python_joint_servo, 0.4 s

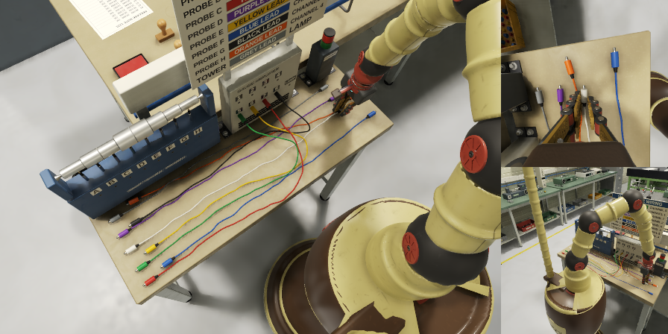R joints 34 21 39 99 8 14 53, 471 -279 26, 12 -4 -99, -99 8 -12, 12. Torso joints 255. Camera 146 345 986, 32 -25 -92, -58 -81 2
arm.servo_j([0.586, 0.361, 0.679, 1.726, 0.146, 0.251, 0.927])
arm.gripper.move(0.012)
torso.move(0.255)

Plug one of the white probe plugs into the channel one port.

arm.servo_j([0.577, 0.255, 0.645, 1.779, 0.142, 0.353, 0.751])
arm.gripper.move(0.000)
